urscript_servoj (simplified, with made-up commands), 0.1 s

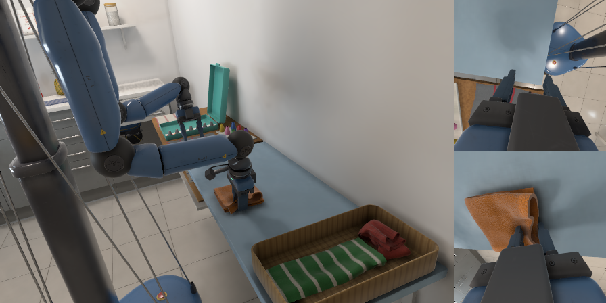R joints -2 -5 93 14 -87 2, 400 -150 19, 0 24 -97, 0 -97 -24, 33. L joints 27 -5 107 24 -111 -110, 368 266 110, 0 -42 -91, -100 0 0, 60. Torso joints 807. Base. Camera 145 -899 540, 27 88 -40, 93 -34 -11
right: servoj([-0.0410, -0.0899, 1.6163, 0.2399, -1.5171, 0.0335])
right: rq_move(167)
left: servoj([0.4660, -0.0910, 1.8590, 0.4175, -1.9417, -1.9217])
left: rq_move(92)
set_torso([0.807])
set_base([0.000, 0.000, 0.0000])

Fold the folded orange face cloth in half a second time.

right: servoj([-0.1087, -0.0873, 1.6260, 0.1567, -1.5227, 0.1022])
right: rq_move(182)
left: servoj([0.4655, -0.0893, 1.8575, 0.4175, -1.9423, -1.9208])
set_base([0.000, 0.000, -0.0003])
